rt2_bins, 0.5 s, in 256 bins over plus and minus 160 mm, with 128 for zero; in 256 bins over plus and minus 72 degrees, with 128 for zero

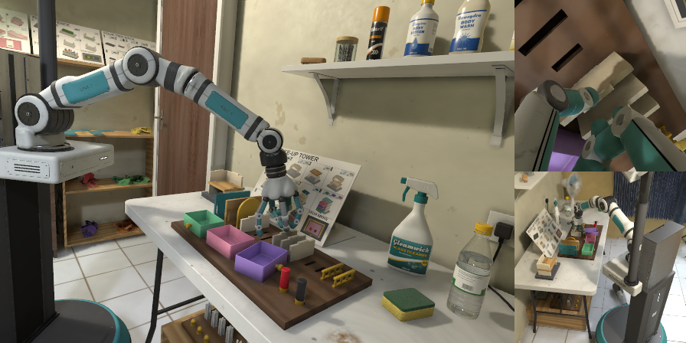R 817 -61 831, 28 -2 -96, 59 -78 18, 22, tips 0 -16 147, -20 7 93, 12 16 146, -12 17 147, -76 -25 147. Base. Camera 730 -898 1153, -1 98 -20, 99 3 10

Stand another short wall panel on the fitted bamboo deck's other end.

0 128 129 109 128 128 128 220 128 128 128 128 128 128 128 128 128 128 128 128 128 128 128 128 128 128
